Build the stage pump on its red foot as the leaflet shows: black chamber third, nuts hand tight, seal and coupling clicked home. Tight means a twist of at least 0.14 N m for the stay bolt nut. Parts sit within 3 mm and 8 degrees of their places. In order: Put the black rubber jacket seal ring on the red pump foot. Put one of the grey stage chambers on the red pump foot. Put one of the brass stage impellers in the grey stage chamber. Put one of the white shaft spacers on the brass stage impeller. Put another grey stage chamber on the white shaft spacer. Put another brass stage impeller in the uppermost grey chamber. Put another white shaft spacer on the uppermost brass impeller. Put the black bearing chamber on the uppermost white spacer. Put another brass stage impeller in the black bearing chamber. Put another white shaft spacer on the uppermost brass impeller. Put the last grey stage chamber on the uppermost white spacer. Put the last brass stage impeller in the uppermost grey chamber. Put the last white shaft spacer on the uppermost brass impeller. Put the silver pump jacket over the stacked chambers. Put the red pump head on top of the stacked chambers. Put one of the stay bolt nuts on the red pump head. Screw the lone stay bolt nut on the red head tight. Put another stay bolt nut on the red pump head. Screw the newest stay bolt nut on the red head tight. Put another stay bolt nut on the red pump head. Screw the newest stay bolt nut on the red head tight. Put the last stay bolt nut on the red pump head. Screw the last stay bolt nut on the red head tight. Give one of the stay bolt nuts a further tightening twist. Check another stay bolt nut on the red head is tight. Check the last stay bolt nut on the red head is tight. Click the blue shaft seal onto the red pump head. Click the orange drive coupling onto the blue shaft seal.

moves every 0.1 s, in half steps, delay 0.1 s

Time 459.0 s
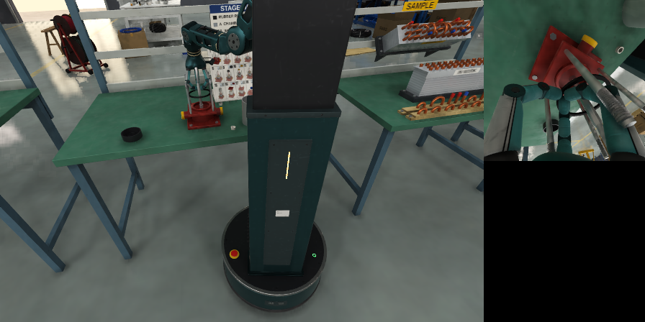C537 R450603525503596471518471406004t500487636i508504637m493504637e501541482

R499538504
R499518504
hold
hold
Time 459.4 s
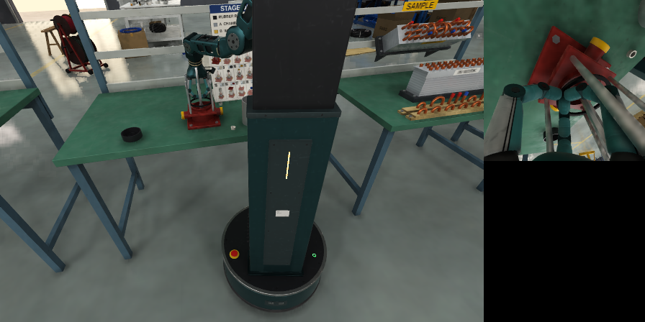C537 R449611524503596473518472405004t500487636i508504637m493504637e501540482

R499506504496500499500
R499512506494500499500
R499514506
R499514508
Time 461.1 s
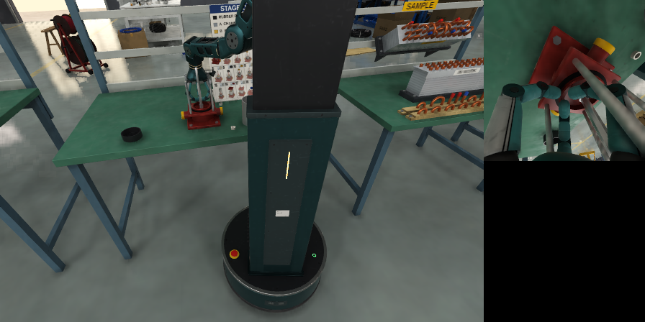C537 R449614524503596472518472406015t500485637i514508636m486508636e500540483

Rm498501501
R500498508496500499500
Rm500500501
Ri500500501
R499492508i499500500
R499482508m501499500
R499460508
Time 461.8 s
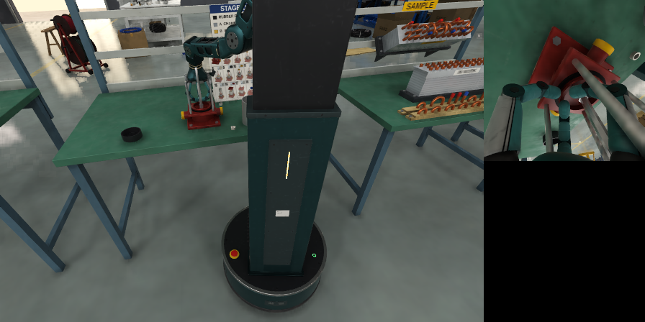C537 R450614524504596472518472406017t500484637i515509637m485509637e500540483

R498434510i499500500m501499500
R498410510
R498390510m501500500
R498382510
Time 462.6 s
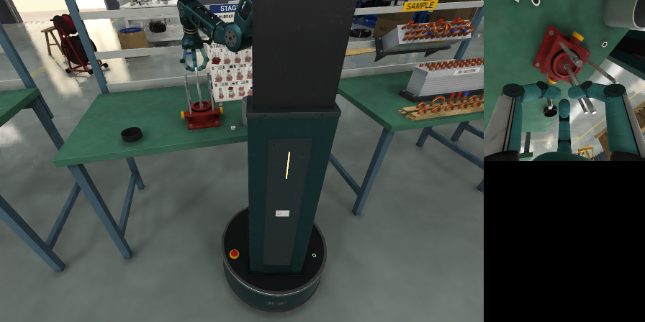C537 R449577526503596471518471406014t500485637i514508637m487508637e498538484

R500434500
R502464500
hold
hold
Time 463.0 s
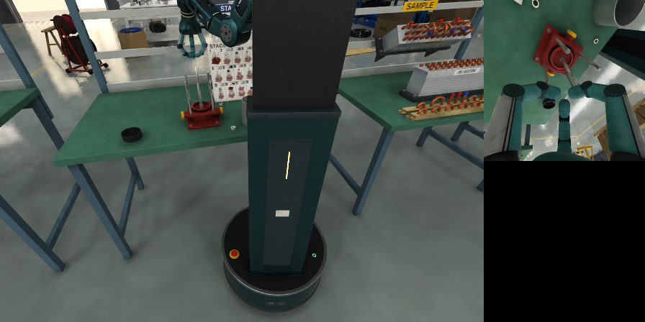C537 R449565526503596471518471406014t500485637i514508637m487508637e495535488

hold
hold
Rt500497502i502501502m498501502
Rt500483512i514508512m485509512
Rt500463517i536521518m464521518
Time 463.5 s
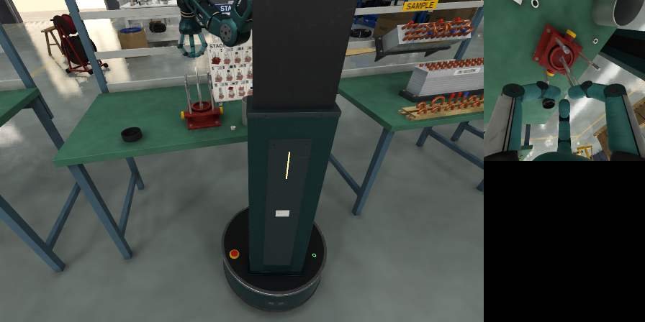C537 R449565526504595470518470406015t500484637i514508637m487508637e495535488

Rt500443512i546527513m454527513
Rt500452503i541523503m459523503
Rt500470497i527515497m473516497
Rt500489498
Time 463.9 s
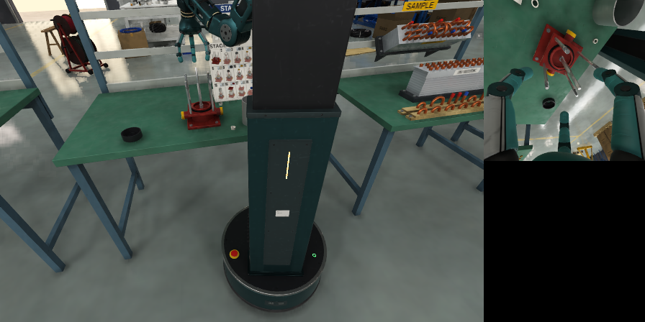C537 R449565526504595470518470406124t500427655i560534655m440534655e495535488

hold
hold
hold
R509498504500508500500t500511500i495497500m505497500
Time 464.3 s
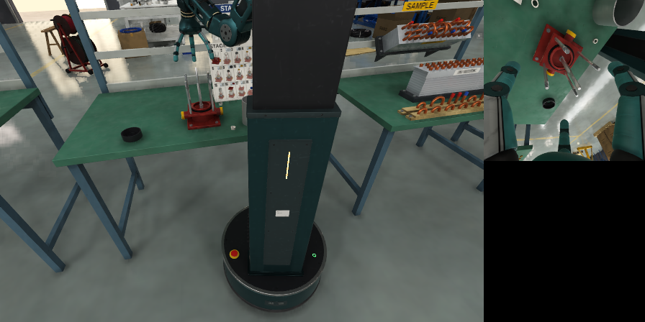C537 R449565526504595470518470406148t500416653i573542652m427542653e495535488

R523498506498516500500t500513500i490494500m510494500
R551504510498532500500i490494500m510494500
R575514512498544502500t500506500i490494500m509495500
R598524510496548501500t500505500i490494500m509495500
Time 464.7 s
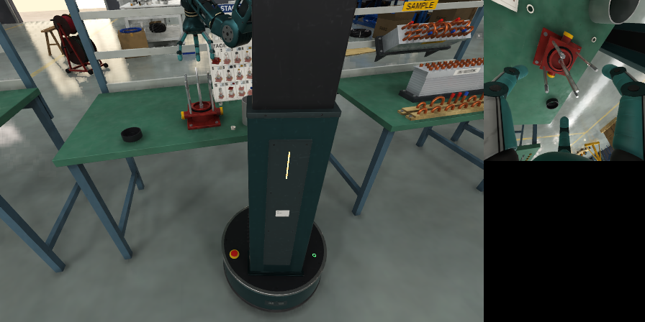C537 R454565527500595469506470405129t500428653i563536653m437537653e498536488

R611532505496546501500t500505500i490494500m510494500
R615540497498540502500t500505500i490494500m509495500
R612544491498532502500t500507500i490494500m510494500
R609546484500528500500t500508500i490494500m510494500
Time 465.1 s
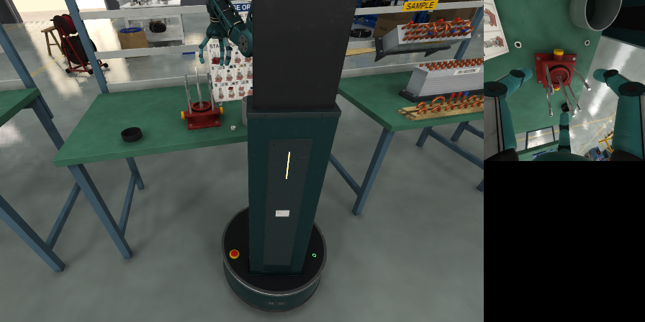C537 R476572528488594469475467409107t500435653i551529653m448530653e512544483

R610548480500526498500t500508500i490494500m510494500
R610548476500526498500t500508500i490494500m510494500
R608548476500528498500t500508500i489494500m510494500
R607548474501532496500t500508500i489494500m511494500
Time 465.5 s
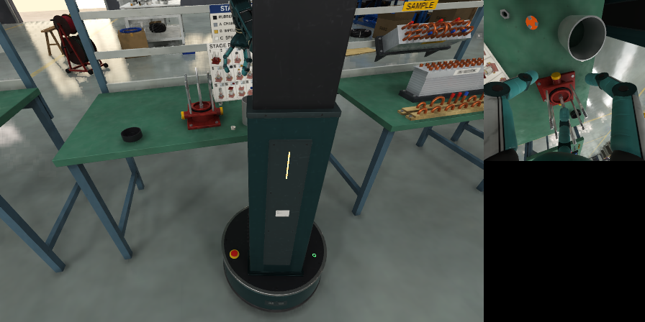C537 R499582523481594472457467416081t500445653i539522653m460523653e526550470

R607548472501534496500t500511500i489494500m511494500
R606548469501536494500t500512500i489494500m511494500
R606550469501540494500t500513500i495497500m510494500
R604550467501542494500t500513499i495497499m505497499
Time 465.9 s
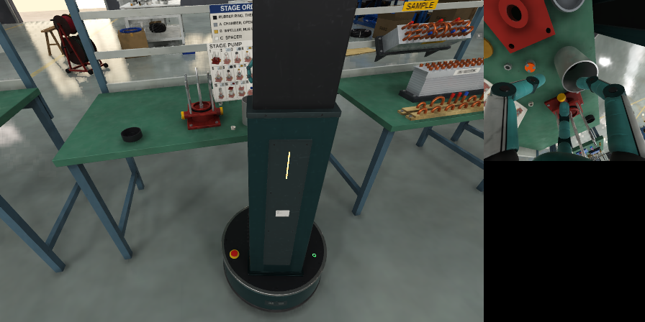C537 R522592517476595478437468429052t500458653i526515653m473516653e534552456

R604552467501542494500t500513499m504498499
R604554467500544492500t500502499i496498499m504498499
R602554466499544494500t500503498i492495497m508495497
R591554469499542494500t500504500i499500500m501500500
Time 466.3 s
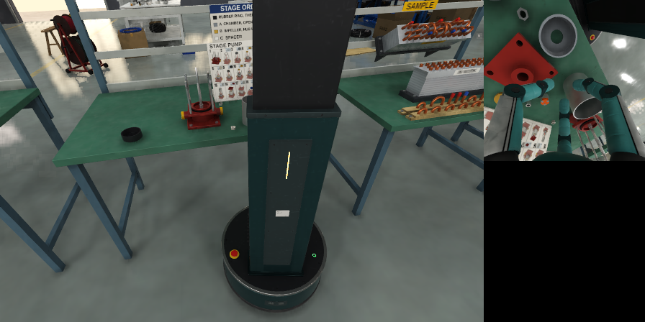C537 R544603510474595486417470452034t500472652i521512652m479512652e533552446

R578552474501536494500t500503501m498501501
R554546484501524496500t500502501
R530534493500514498500i499499500m501500500
R512518500t500504499i494496498m506497498
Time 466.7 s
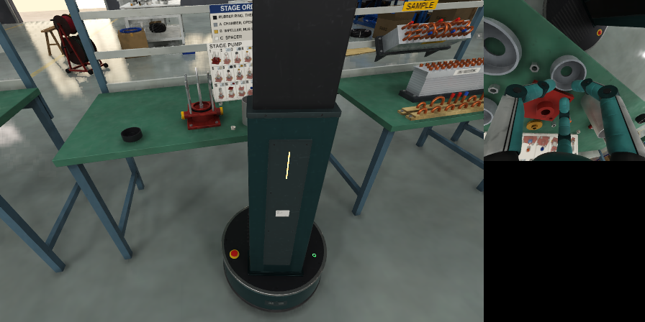C537 R560613504472596493407471475030t500474652i520511652m481511652e530552445

Rt500501500i500500501m501500500
Rt500501500i503502501m497501501
hold
R498502500
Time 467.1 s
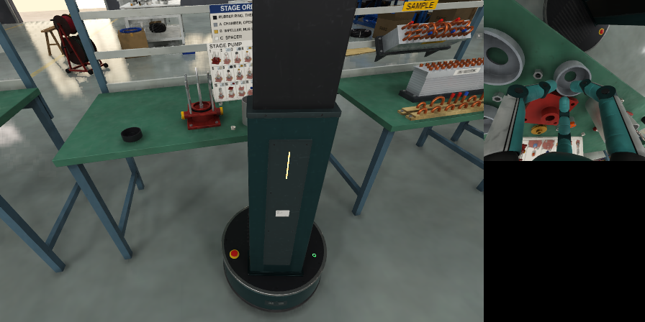C537 R561616504473596493407472477027t500477652i518511652m482510652e530552446

R499516494
R498530489
R498538489
R499536494
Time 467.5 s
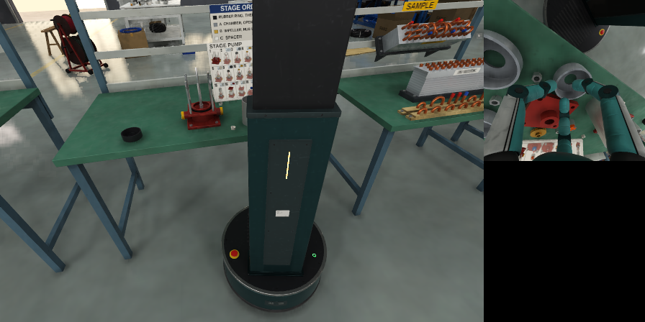C537 R561619503473596493407472477030t500477652i520512652m480512652e529552445

R500532498
R500524500
R500514500
hold
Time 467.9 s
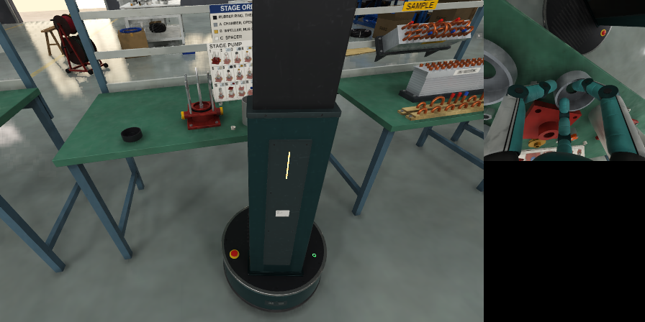C537 R561626502473596493407472477030t500477652i520512652m480512652e530552445

hold
Rt500499500i498499500m502499500
Ri496498500m504498500
hold
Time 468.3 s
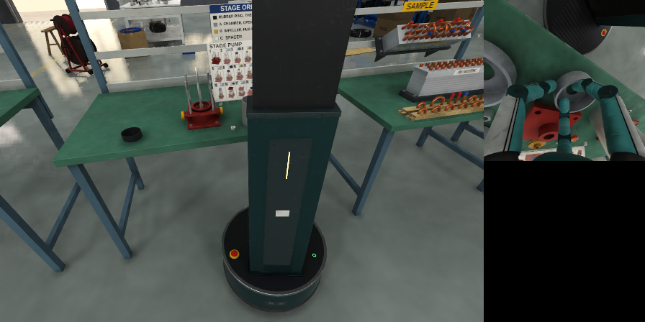C537 R561626502473596494407472477029t500476652i519511652m481511652e530552445

Ri496498500m504498500
Ri496498500m504498500
Ri496498500m504498500
Ri496498500m504498500
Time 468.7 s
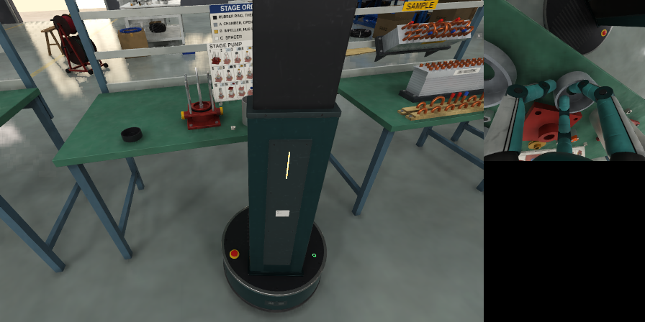C537 R561626502473596493407472477022t500476652i514508652m486508652e530552445

Ri496498500m504498500
Ri496498500m504497500
Ri496498500m504497500
Ri496498500m505497500
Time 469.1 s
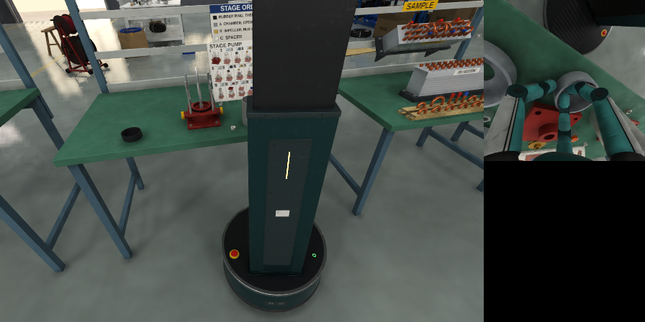C537 R561626502473596493407472477015t500476652i510506652m490506653e530552445

Ri496498500m505497500
Ri496497500
Rt500504499i494497497m506497496
Rt500512496i485491490m515491489
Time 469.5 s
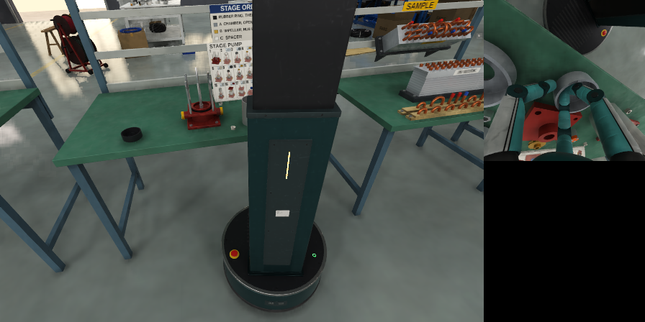C537 R561626502473596493407472477010t500476652i507504653m494504654e530552445

Rt500503500i497498499m502499499
Rt500501502
Rt500499501i494496497m506497497
Rt500510496i483490489m517490489
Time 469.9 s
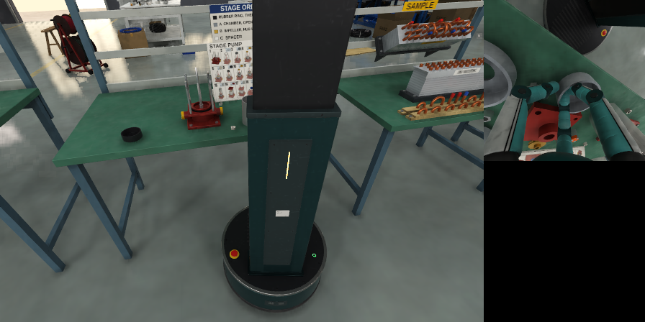C537 R561626502473596493407472477006t500481652i507504654m494504653e530552445

Rt500517491i475486481m525486481
Rt500500501i495497497m505497497
Rt500504498i486492491m513492491
Rt500512494i478487484m521488484
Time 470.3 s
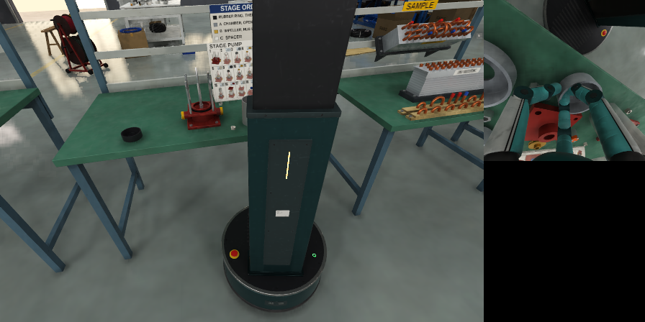C537 R561626502473596493407472477002t500485651i506504653m495503653e530552445

Rt500515491i475485480m525486480
Rt500514492
hold
Rt500513493
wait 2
R500486500
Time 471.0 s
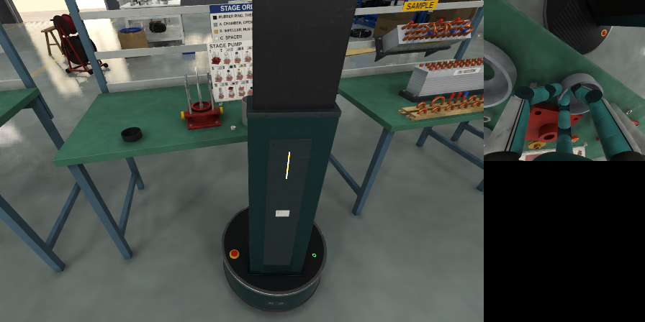C537 R561626502473596493407472477000t500487650i505503653m495503652e530552445

R500474500
R500466500
R498464500
R500476500
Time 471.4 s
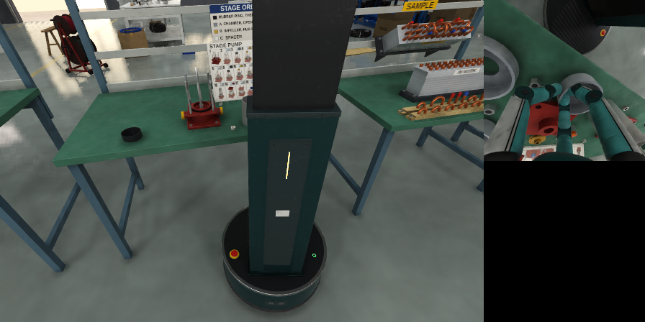C537 R561622502473596494407473477000t500487650i505503653m495503652e529552444

R500492500
hold
hold
R496482501500498500500
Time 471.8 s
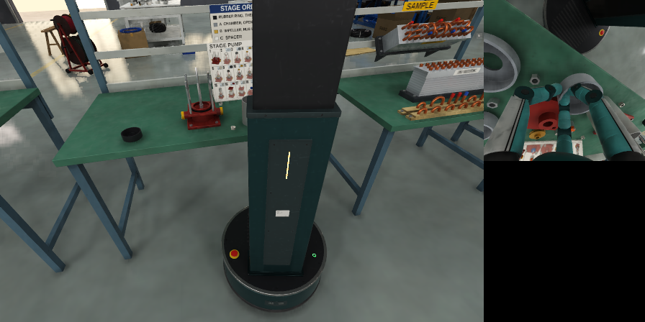C537 R561619502473596493407472477000t500487650i505503653m495503652e529552444

R489462502500494500500
R468438506502482500500
R445420512504470501500
R422410516504460501500
